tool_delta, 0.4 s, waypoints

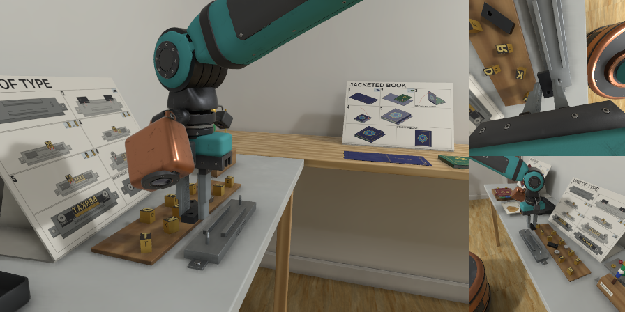R -61 198 493, 0 100 0, 95 0 -30, 22. Camera 262, 0 22 98, 100 -1 0

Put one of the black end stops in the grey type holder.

R499529506500500500478
